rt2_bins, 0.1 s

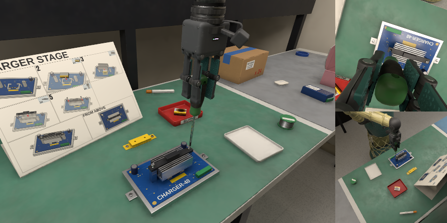R 715 -73 242, 0 1 -100, -24 97 1, 31. Base. Camera 341 163 440, 79 -34 -51, -38 -92 3

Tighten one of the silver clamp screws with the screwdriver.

0 129 128 128 128 128 172 204 128 128 128
